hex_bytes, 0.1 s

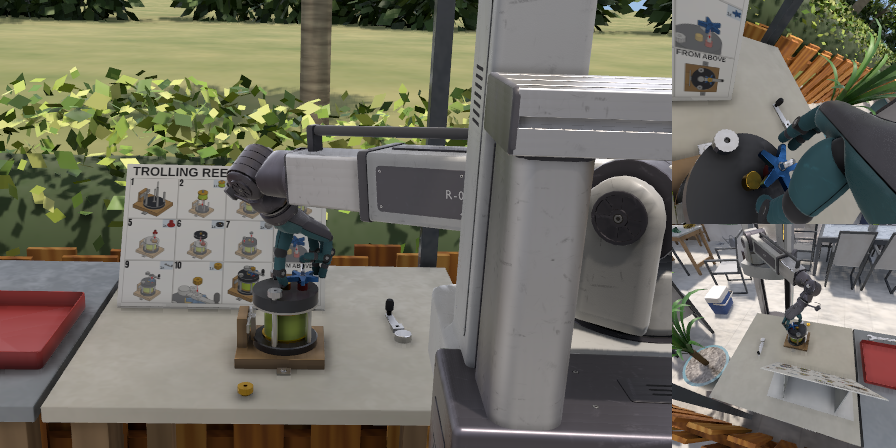R -45 472 1256, 0 100 0, 76 0 65, 64, tips 15 8 122, 24 87 123, 6 87 123, -8 31 78, -18 32 70. Base. Camera 621, 1 29 96, 100 -3 0

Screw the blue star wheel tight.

8008008008027FE5964EE800800800800800800800800800800800800800800800800800800
